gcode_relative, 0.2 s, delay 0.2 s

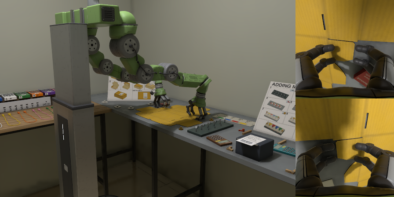R 644 -164 6, 0 25 -97, 1 97 25, 45, tips 18 -30 131, 18 31 130, -18 31 130, -18 -30 131. L 646 158 5, -1 -26 -97, 1 97 -26, 45, tips 18 31 130, 18 -30 130, -18 -30 130, -18 30 130. Base. Camera -642 -1294 510, 61 77 -22, 78 -62 -1

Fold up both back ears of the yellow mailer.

T1 G91 G1 X0.0 Y3.2 Z-0.1 A0.0 B0.0 C0.0 S45.2
T2 G91 G1 X-0.3 Y-2.9 Z-0.3 A0.0 B0.0 C0.0 S45.8
